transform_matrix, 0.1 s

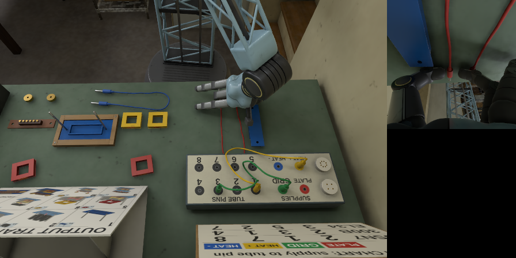R 634 264 7, -41 -16 -90, 16 -98 10, 27, tips 0 -26 157, 30 125 157, 0 24 160, -30 124 158. Camera 1130 192 678, -48 -7 -88, -12 99 -2
matrix: 0.898 0.156 -0.411 0.634 0.098 -0.983 -0.158 0.264 -0.429 0.102 -0.898 0.007; gripper: 0.027; thumb: 0.000 -0.026 0.157; index: 0.030 0.125 0.157; middle: 0.000 0.024 0.160; ring: -0.030 0.124 0.158

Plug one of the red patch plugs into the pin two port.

matrix: 0.902 0.155 -0.404 0.634 0.098 -0.982 -0.158 0.264 -0.421 0.103 -0.901 0.005; gripper: 0.028; thumb: 0.000 -0.026 0.158; middle: 0.000 0.025 0.160; ring: -0.030 0.125 0.157
